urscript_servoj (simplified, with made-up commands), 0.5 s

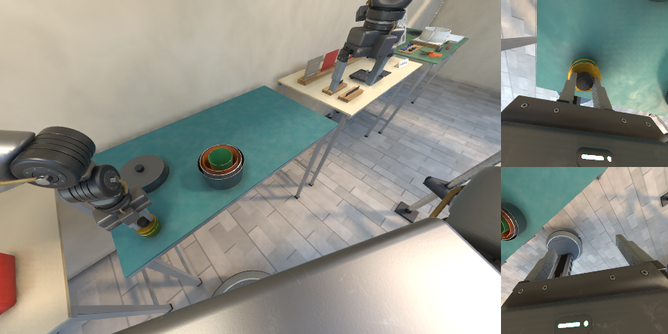R joints -26 147 26 92 -72 48 127, 492 -431 348, 0 0 -100, 0 -100 0, 110. L joints 107 34 -117 132 -68 -1 31, 402 234 64, 1 0 -100, 46 -89 0, 28. Torso joints 689. Base. Camera 122 -23 559, 61 -18 -77, -29 -96 0
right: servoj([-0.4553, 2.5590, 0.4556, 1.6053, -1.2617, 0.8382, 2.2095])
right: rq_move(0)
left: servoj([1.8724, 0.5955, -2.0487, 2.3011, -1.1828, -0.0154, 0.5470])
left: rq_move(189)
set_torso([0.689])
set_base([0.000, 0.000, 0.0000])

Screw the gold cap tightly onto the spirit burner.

right: servoj([-0.4589, 2.5631, 0.4550, 1.5990, -1.2617, 0.8416, 2.2065])
left: servoj([1.8574, 0.5936, -2.0576, 2.2917, -1.1751, -0.0292, -0.6640])
left: rq_move(254)
